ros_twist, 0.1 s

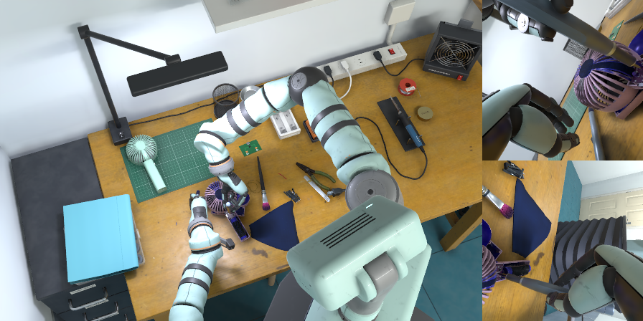R 378 -235 122, 5 53 -84, -100 0 -6, 1, tips 13 30 104, 13 50 106, 6 38 52. L 478 -217 54, 42 -23 -88, -43 81 -41, 9, tips 12 -29 104, 17 -50 105, 4 -50 105. Camera 103 288 1460, 20 -43 -88, -91 -42 0

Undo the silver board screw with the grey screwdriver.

right_twist: {linear: {x: 0.000, y: -0.007, z: 0.000}, angular: {x: -0.11, y: 0.15, z: 0.67}}
right_gripper: {position: 0.000}
right_thumb: {thumb_x: 0.000, thumb_y: 0.000, thumb_z: 0.000}
right_index: {index_x: 0.000, index_y: 0.000, index_z: 0.000}
right_middle: {middle_x: 0.000, middle_y: 0.000, middle_z: 0.000}
left_twist: {linear: {x: 0.000, y: 0.000, z: 0.000}, angular: {x: 0.00, y: 0.00, z: 0.00}}
left_gripper: {position: 0.008}
left_thumb: {thumb_x: 0.000, thumb_y: 0.000, thumb_z: 0.000}
left_index: {index_x: 0.000, index_y: 0.000, index_z: 0.000}
left_middle: {middle_x: 0.000, middle_y: 0.000, middle_z: 0.000}
